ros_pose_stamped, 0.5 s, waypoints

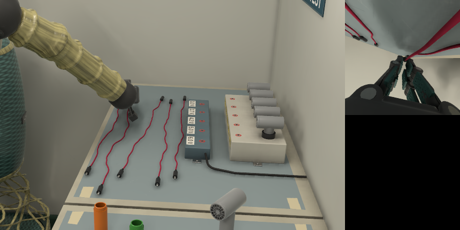R 568 -31 51, 5 94 -34, -100 3 -6, 10. Camera 644 -1654 627, 4 93 -37, 100 -3 3
pose: {position: {x: 0.5683, y: -0.0312, z: 0.0508}, orientation: {x: -0.584, y: 0.574, z: 0.382, w: 0.429}}
gripper: {position: 0.0105}

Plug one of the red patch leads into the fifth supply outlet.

pose: {position: {x: 0.6011, y: -0.1202, z: 0.1344}, orientation: {x: -0.794, y: 0.454, z: 0.241, w: 0.324}}
gripper: {position: 0.0000}
